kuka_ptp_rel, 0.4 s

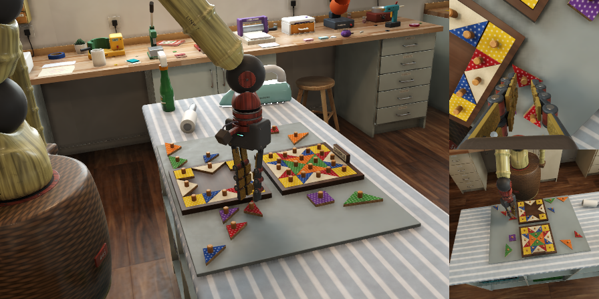R joints -12 14 35 95 0 37 -48, 549 112 65, -1 0 -100, 87 -50 0, 23. Torso joints 247. Base. Camera 684 -797 597, -19 89 -42, 98 17 -7

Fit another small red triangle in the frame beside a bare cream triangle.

PTP_REL {A1 -0.14, A2 1.27, A3 0.94, A4 -0.37, A5 -0.09, A6 -2.03, A7 0.21}
